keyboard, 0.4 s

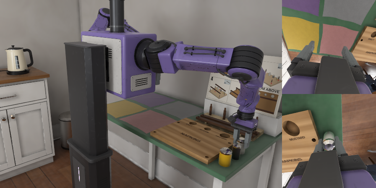R 454 520 962, 0 100 0, 66 0 -75, 39. L 68 355 1428, 0 100 0, 65 0 -76, 94. Base. Camera 567, 0 29 96, 100 -1 0

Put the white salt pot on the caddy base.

R> a2 r27 w2 x4
